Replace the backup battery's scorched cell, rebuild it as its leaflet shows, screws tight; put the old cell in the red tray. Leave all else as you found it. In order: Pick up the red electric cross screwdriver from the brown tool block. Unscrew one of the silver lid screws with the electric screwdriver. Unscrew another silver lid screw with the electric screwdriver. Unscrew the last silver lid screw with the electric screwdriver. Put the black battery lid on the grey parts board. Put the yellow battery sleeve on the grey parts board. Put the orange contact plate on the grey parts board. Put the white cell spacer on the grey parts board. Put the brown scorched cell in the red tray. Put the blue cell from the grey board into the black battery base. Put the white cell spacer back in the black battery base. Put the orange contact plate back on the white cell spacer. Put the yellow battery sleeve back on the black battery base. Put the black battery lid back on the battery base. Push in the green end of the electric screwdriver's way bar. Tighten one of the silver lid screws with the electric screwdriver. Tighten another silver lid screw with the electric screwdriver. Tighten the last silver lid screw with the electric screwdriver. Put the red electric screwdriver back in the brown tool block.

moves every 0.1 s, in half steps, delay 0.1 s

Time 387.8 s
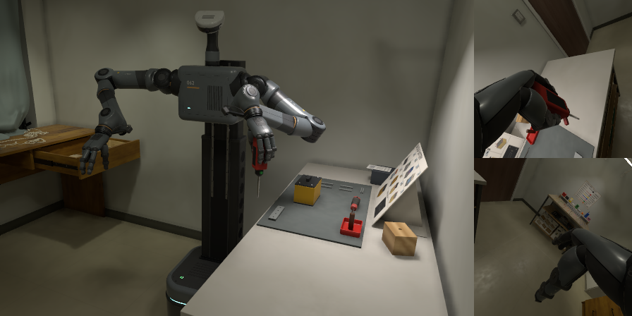C516 R365603566494599484476483404096t517487622i529606623m506607625r487540566e342529677 L519578533506600498454505589036t511479623i526428625m506426625r486435621e574567602

L605502485501470498500e522494543
L606502486499470497500e519494540
L606502486499470497500e515496534
L605502485501470498500e509498527
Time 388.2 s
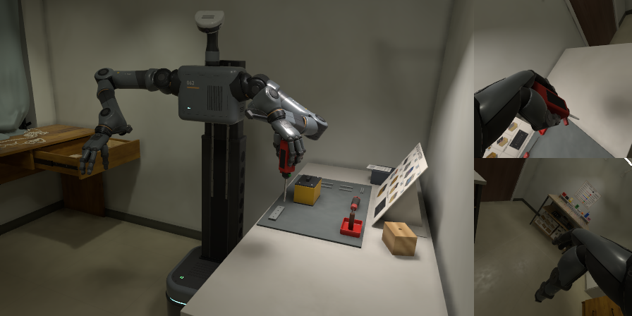C516 R365603566494599484476483404096t517487622i529606623m506607625r487540567e342529677 L542579530506600500436504576036t511479623i526429624m506426625r486434621e578567612

L605502485501468498500e507498520
L605502485499468497500e507496516
L605502485499470497500e505496510
L605502485500470500500e505494504
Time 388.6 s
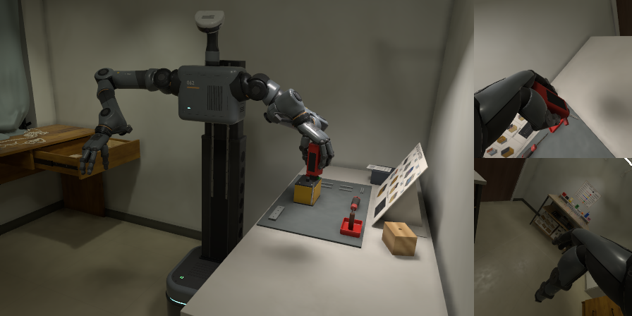C516 R365603566494599484476483404096t517487622i529606623m506607625r487540566e342529677 L565580527507600501420504559036t511479623i526429624m506426625r486434621e580566617

L606504486500470500500
L605502485499470497500
L605500485499470497500
L605500485499468497500e505482481
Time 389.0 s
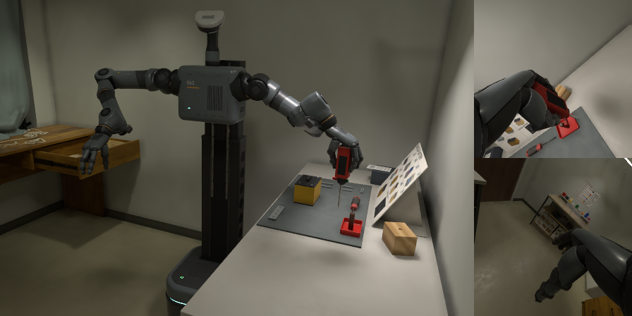C516 R365603566494599484476483404096t517487622i529606623m506607625r487540566e342529677 L588581524506600503408504540036t511479623i526429624m506426625r486434621e581565617

L605500485499468497500e505478476
L605502485501470498500e503478471
L605502485498470499500e500476466
L605500485498470499500
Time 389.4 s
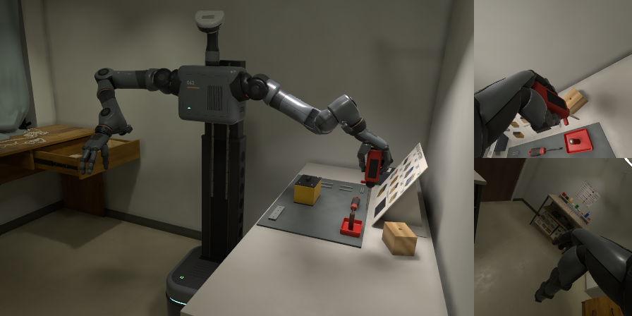C516 R365603566494599484476483404096t517487622i529606623m506607625r487540566e342529677 L608582521505600505402504520036t510479623i526429624m506426625r486434621e582561612

L603498484499470497500
L598506485499472497500
L577530489499478497500
L552552494499486497500
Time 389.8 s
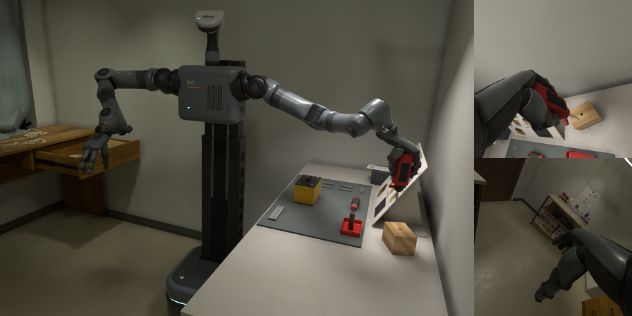C516 R365603566494599484476483404096t517487622i529606623m506607625r487540566e342529677 L633585517503600505400503496036t510479623i526429624m506426625r486434621e580555601

L526540499499492497500
L506514500
hold
hold
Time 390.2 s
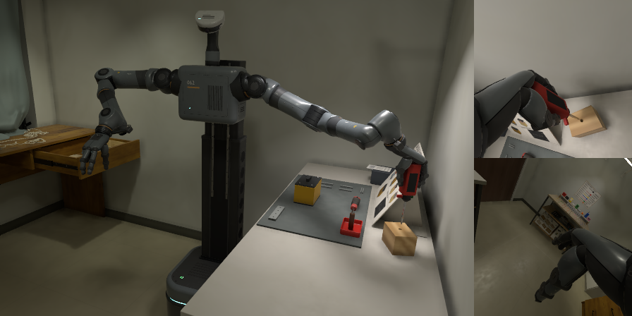C516 R365603566494599484476483404096t517487622i529606623m506607625r487540566e342529677 L638592517503600505401504490036t510479623i526429624m506426625r486434621e578555597

L498498499
hold
L500498500
hold
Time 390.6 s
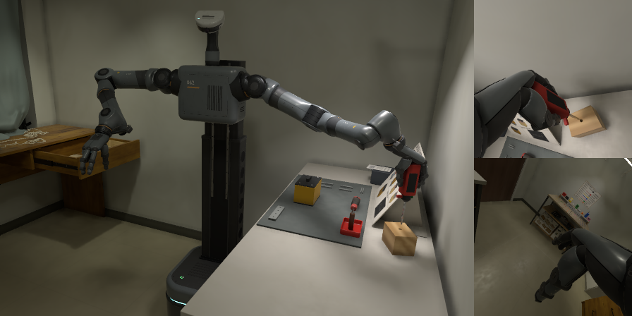C516 R365603566494599484476483404096t517487622i529606623m506607625r487540566e342529677 L638592516504600505401504491036t510479623i526429624m506426625r486434621e577555597

hold
hold
hold
L498494499
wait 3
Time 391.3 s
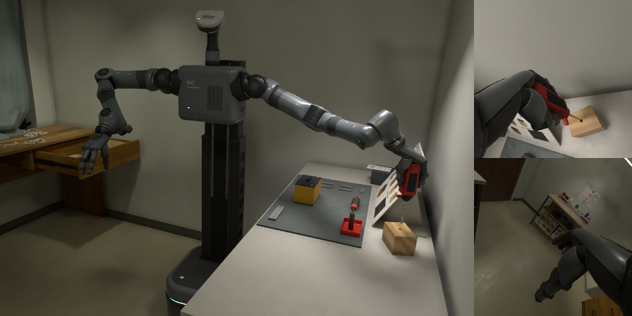C516 R365603566494599484476483404096t517487622i529606623m506607625r487540566e342529677 L638592516504600505401504491036t510479623i526429624m506426625r486434621e577555596

hold
hold
hold
Lt508467490
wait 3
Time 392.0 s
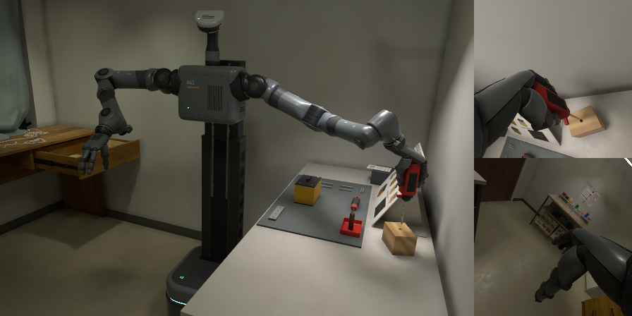C516 R365603566494599484476483404096t517487622i529606623m506607625r487540566e342529677 L638592516504600505401504491036t511479623i526429624m506426625r486434621e577555596

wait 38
Lt506467490m500512497r500499500
hold
hold
Lt507468490r500501500
hold
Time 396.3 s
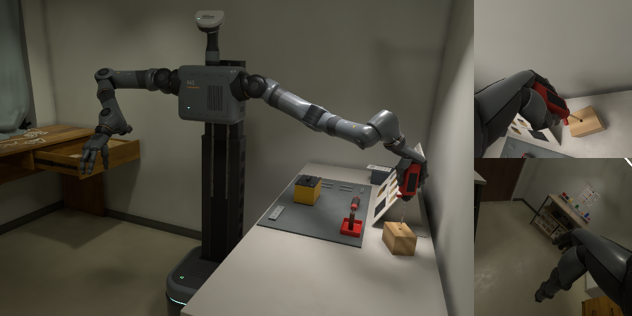C516 R365603566494599484476483404096t517487622i529606623m506607625r487540567e342529677 L638592516504600505401504491036t510479623i526429624m506426625r486434621e577555596

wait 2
L497500501r499499500
L497504501502502501500
L497508501
L498508499r500501500
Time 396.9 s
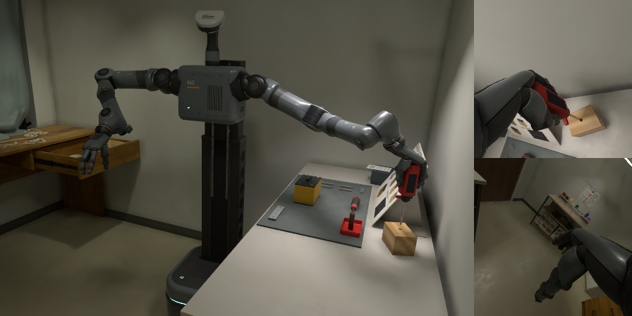C516 R365603566494599484476483404096t517487622i529606623m506607625r487540566e342529677 L637593516503600506400504492036t510479623i526429624m506426625r486434621e577555596

L499508502
L499506502
L499508502
L500508500t508468490i498520493r499499500
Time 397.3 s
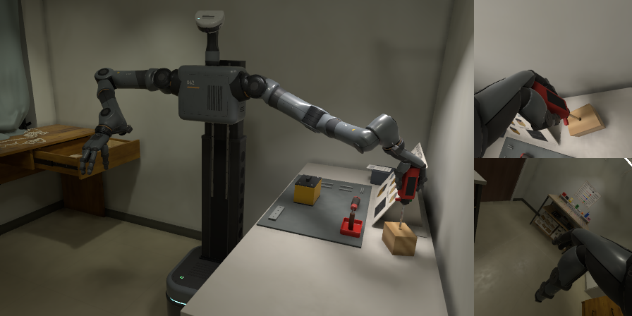C516 R365603566494599484476483404096t517487622i529606623m506607625r487540566e342529677 L637595516503600506400504492036t510479623i526429624m506426625r486434621e577556597

L500508500
L499508502
L499506502r500501500
hold
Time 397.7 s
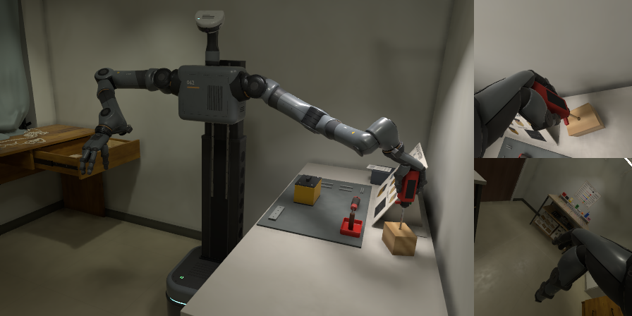C516 R365603566494599484476483404096t517487622i529606623m506607625r487540566e342529677 L637598516503600506400504492036t511479623i526429624m506426625r486434621e577557596

hold
Lr499499500
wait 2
L497520501r500501500
L499544502
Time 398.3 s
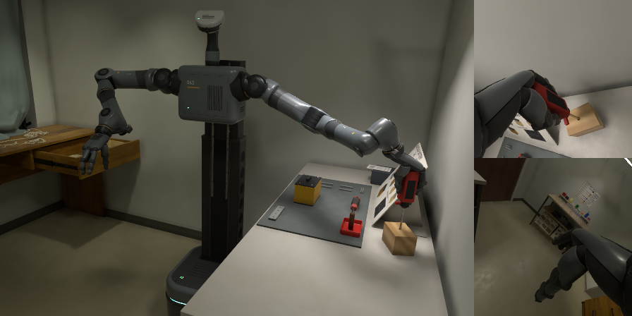C516 R365603566494599484476483404096t517487622i529606623m506607625r487540566e342529677 L638598516504600506400504492036t511479623i526429624m506426625r486434621e576557596

L500556500
L500550500t506467490r499499500e493510497
L497528501
L498506499
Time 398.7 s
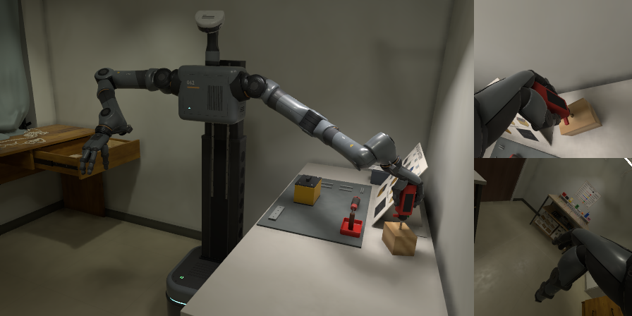C516 R365603566494599484476483404096t517487622i529606623m506607625r487540566e342529677 L638610516503600506400504492036t511479623i526429624m506426625r486434621e574560596

Lt507468490r500501500
hold
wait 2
L497496501r499499500
hold
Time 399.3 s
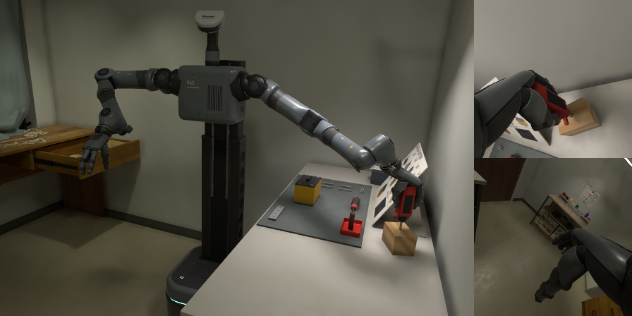C516 R365603566494599484476483404096t517487622i529606623m506607625r487540566e342529677 L637610516504600506400504491036t511479623i526429624m506426625r486434621e574560596

L498500499
L498504499r500501500
L498506499
L500506500
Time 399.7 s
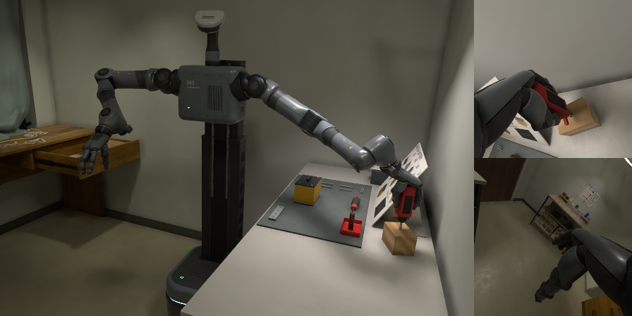C516 R365603566494599484476483404096t517487622i529606623m506607625r487540567e342529677 L637611516504600506400504491036t511479623i526428624m506426625r486434621e574561595

L499506502
L497506501r499499500
L500496500
L500496500
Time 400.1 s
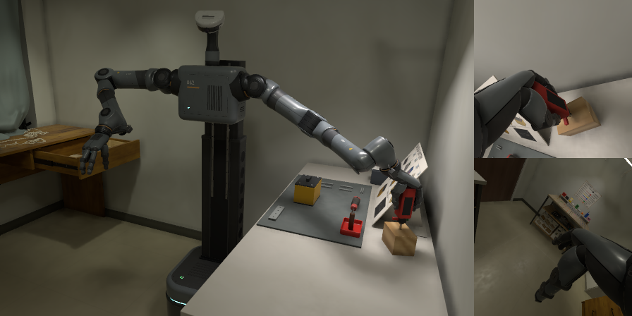C516 R365603566494599484476483404096t517487622i529606623m506607625r487540566e342529677 L637612516504600506400504491036t511479623i526429624m506426625r486434621e574561595

Lr500502500
hold
hold
Lr499498501
hold
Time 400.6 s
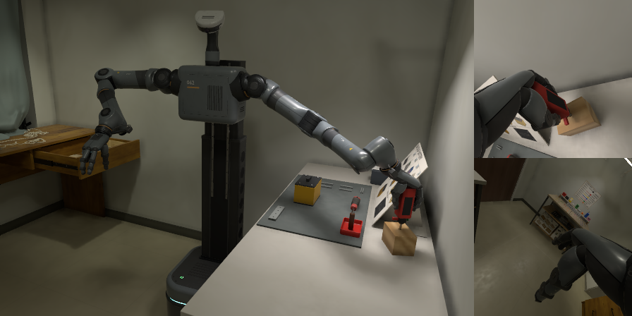C516 R365603566494599484476483404096t517487622i529606623m506607625r487540566e342529677 L637612516503600506400504491036t511479623i526429624m506426625r486434622e574561595

Lr499497500
hold
L498498499t504480496i499512497m500508498r500499500
Lt501497500i500502500m500501500r500501500
Lt500501500i500499500m500499500r500501500
Lt500501500i500499500m500499500r500499500
Lt500501500i500498500m500498500r500498500
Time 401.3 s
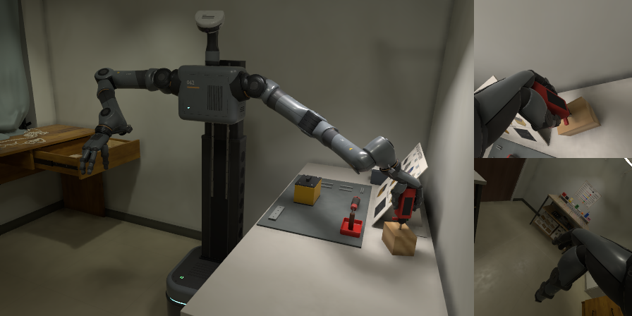C516 R365603566494599484476483404096t517487622i529606623m506607625r487540566e342529677 L637612516504600506400504491039t510481623i526427624m506424626r486432622e574561595

Lt500502500i500498500m500498500r500497500
Lt502508500i501493500m500493499r499493500
L499500502t505513500i501485500m500489499r499486500
Lt505515500i502481500m500486499r498483500
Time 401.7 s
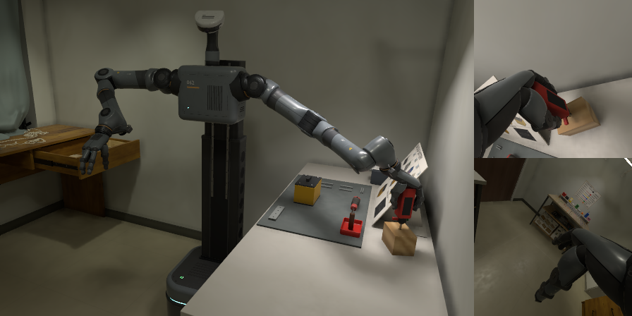C516 R365603566494599484476483404096t517487622i529606623m506607625r487540566e342529677 L637612516503600506400504492049t511486623i526421624m506419625r485427622e574561595

Lt504515500i501484500m500485499r498479499
Lt502513501i501489501m500486500r498483499
Li501494500m500492500r499488499
Li500498500m500497500
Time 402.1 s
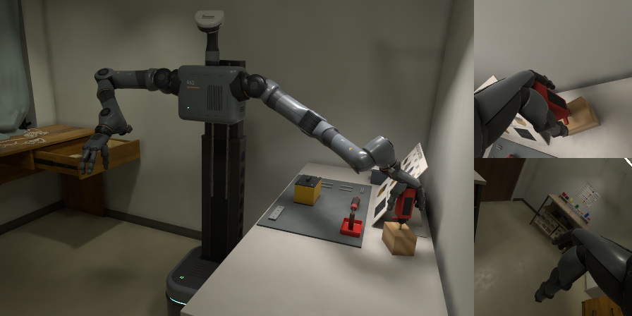C516 R365603566494599484476483404096t517487622i529606623m506607625r487540567e342529677 L637612516503600506400504491088t516505624i528400625m506401625r483403621e574561595

Li500499499r500498500
L500492500t500498501r500503500
L500474500t500493501i500497499m500502500r500504500
L500460500t501490502i500501500m500503500r500500501
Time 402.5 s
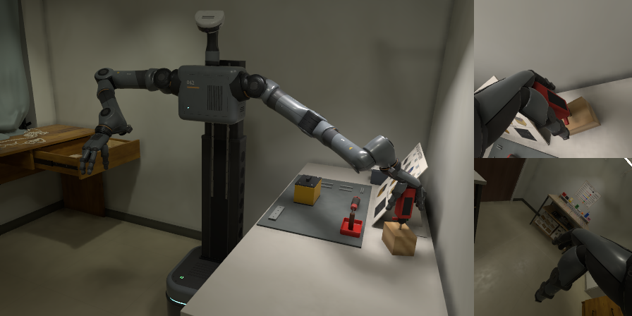C516 R365603566494599484476483404096t517487622i529606623m506607625r487540566e342529677 L637611516503600506400504492088t516506624i528403626m506400625r483402621e574561595

L500454500t501487502i500503500m500504500r500497500
L500446500t500507498i501494498m500499500
L500424500t500509498i501492498m500498500
L492406499t500511498i501490497m500497500
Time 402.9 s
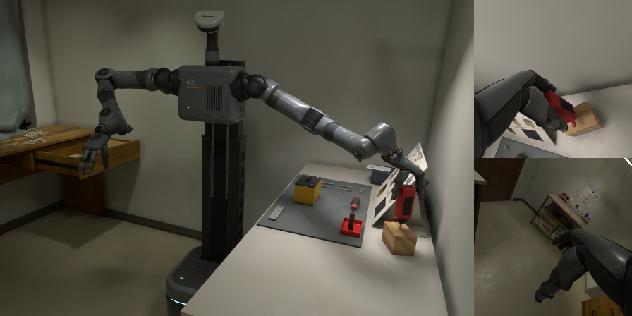C516 R365603566494599484476483404096t517487622i529606623m506607625r487540567e342529677 L637600516503600506400504492079t517500625i528406627m506402625r483400621e576558596

L473404498t500504499
L452414496i500496498
L431428495e506488500
L429446494
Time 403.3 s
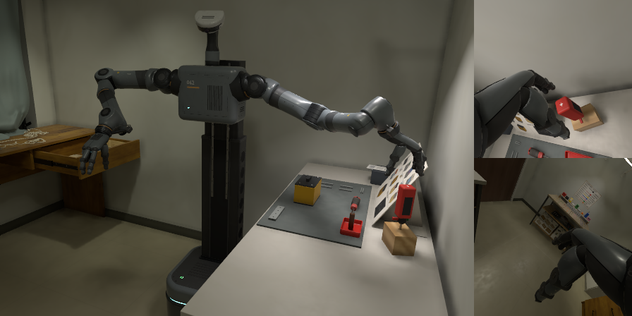C516 R365603566494599484476483404096t517487622i529606623m506607625r487540566e342529677 L630580516504600506400504492089t517506624i528402626m506400625r483400621e578554597

L458474497
hold
hold
hold
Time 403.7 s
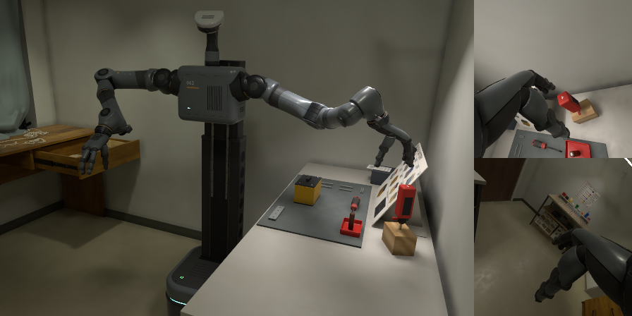C516 R365603566494599484476483404096t517487622i529606623m506607625r487540566e342529677 L622574515504600506400504492089t517507623i528403626m506400625r483400621e579553597

hold
hold
L500502500
hold
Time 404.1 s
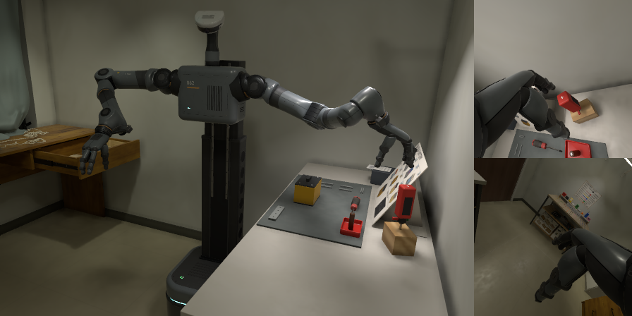C516 R365603566494599484476483404096t517487622i529606623m506607625r487540566e342529677 L622575515504600506400504492089t517507623i528403626m506400625r483400621e579553596

hold
hold
hold
hold
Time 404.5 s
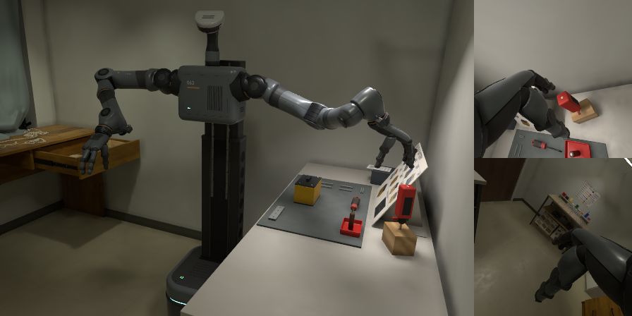C516 R365603566494599484476483404096t517487622i529606623m506607625r487540566e342529677 L622575515503600506400504492089t517507623i528403626m506400625r483400621e578553596

hold
hold
hold
hold
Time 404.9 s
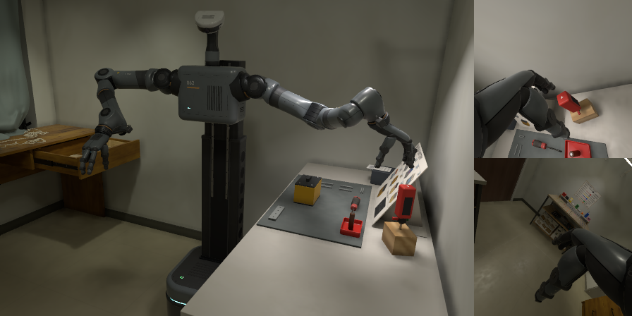C516 R365603566494599484476483404096t517487622i529606623m506607625r487540567e342529677 L622575515503600506400504492089t517507623i528403626m506400625r483400621e578553596

hold
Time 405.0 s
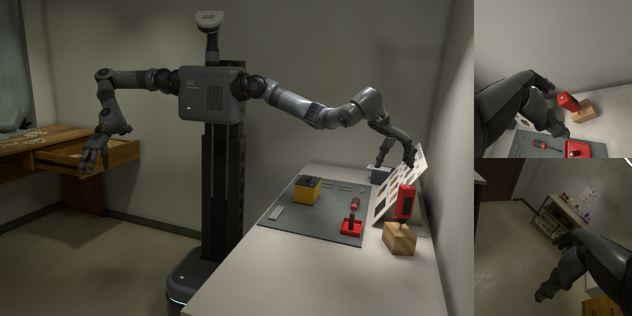C516 R365603566494599484476483404096t517487622i529606623m506607625r487540566e342529677 L622575515503600506400504492089t517507623i528403626m506400625r483400621e578553596

hold
hold
hold
hold
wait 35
done
